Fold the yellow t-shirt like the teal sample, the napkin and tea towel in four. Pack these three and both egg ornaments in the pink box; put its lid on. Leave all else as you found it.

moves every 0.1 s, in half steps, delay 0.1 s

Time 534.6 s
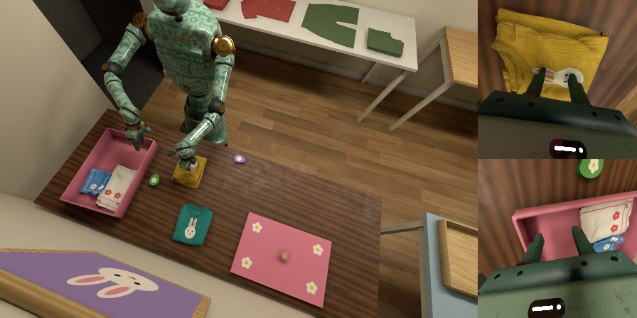C565 R374754388495594466486466407055e341701470 L441773367499600500533500594044e478720429

L500514500
L499512502
L501510502501500498500
L502510501
hold
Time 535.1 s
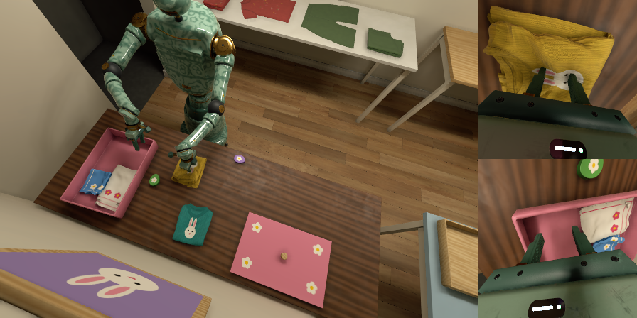C565 R374754388495594466486466407055e341701470 L441776367500600500533500594044e477721429

hold
L505506512
L506504521
L509504526
L511504526502502501500
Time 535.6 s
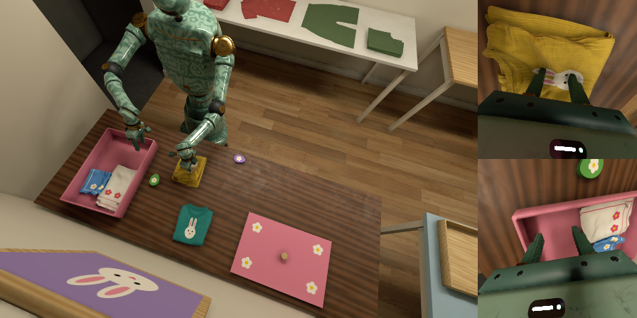C565 R374754388495594466486466407055e341701470 L441777368500600499533501594044e479723430

L511504526
L511506526501502498500
L509504526501502498500
L511504526502502499500
L511504526
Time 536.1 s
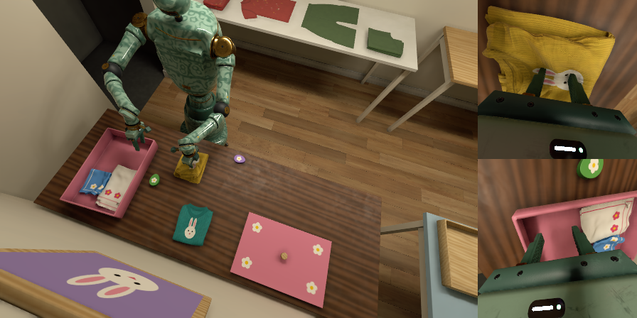C565 R374754388495594466486466407055e341701470 L443777374500600498535501594044e485729434

L509504526
L505504516502502501500
L504504507
hold
hold
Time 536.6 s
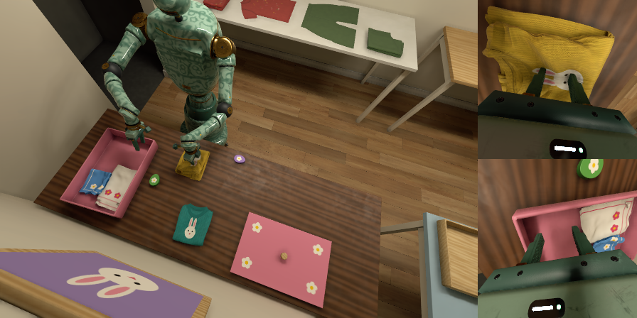C565 R374754388495594466486466407055e341701470 L445777378499600499536501593044e489732436

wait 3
L505504516
L510504530
L514504538502502499500
L514504538
L512504535502502499500
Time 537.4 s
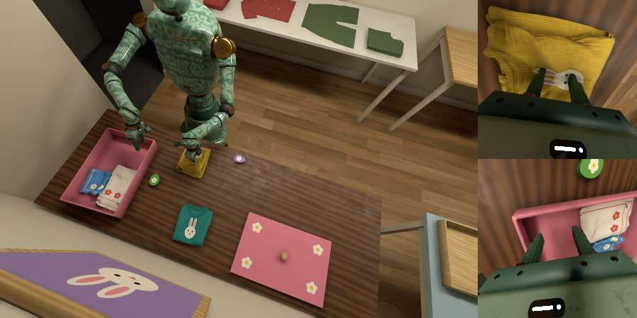C565 R374754388495594466486466407055e341701470 L447777383499600499536501593044e492735438

L512504535
L512504535502502499500
L513502533502504499500e519516518
L513504533
L511504533
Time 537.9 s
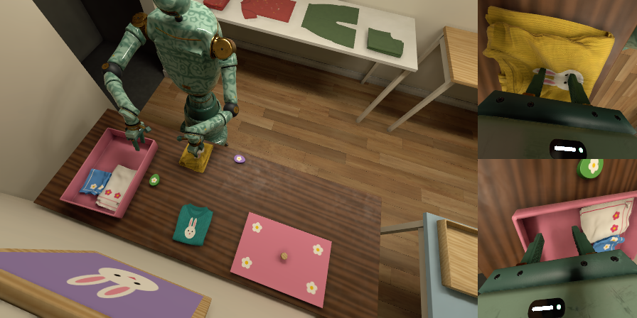C565 R374754388495594466486466407055e341701470 L450777391500600499538501592044e498738443

L511502533
L511504533
L512504531500502500500
L512504531
L512502531502502499500
